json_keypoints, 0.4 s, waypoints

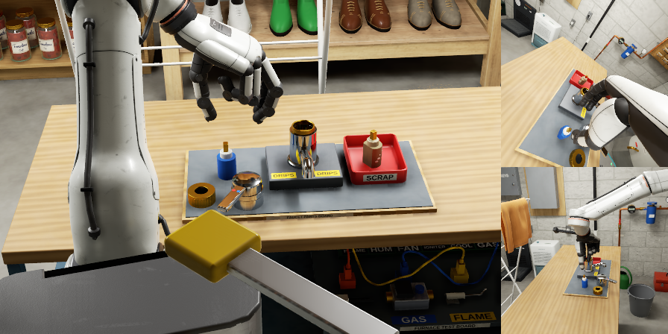R 619 -248 148, 1 -1 -100, -24 -97 1, 63, tips 21 24 177, 34 109 178, 9 108 178, -14 57 94, -31 55 84. Camera -642 7 858, 82 -18 -54, -24 -97 -3
{"arm": {"points": [618.2, -246.2, 268.0, 628.9, -207.5, 147.6, 608.8, -287.8, 148.5], "thumb": [21.4, 24.3, 176.7], "index": [33.8, 108.5, 178.0], "middle": [8.6, 108.2, 178.2], "ring": [-14.0, 57.3, 93.5], "little": [-30.6, 55.5, 84.2]}}

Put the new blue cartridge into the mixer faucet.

{"arm": {"points": [622.6, -229.2, 235.2, 636.6, -190.7, 115.1, 606.2, -267.6, 115.3], "thumb": [21.4, 23.8, 176.6], "middle": [8.6, 107.9, 178.2], "ring": [-14.1, 57.5, 93.2], "little": [-29.9, 55.6, 83.8]}}
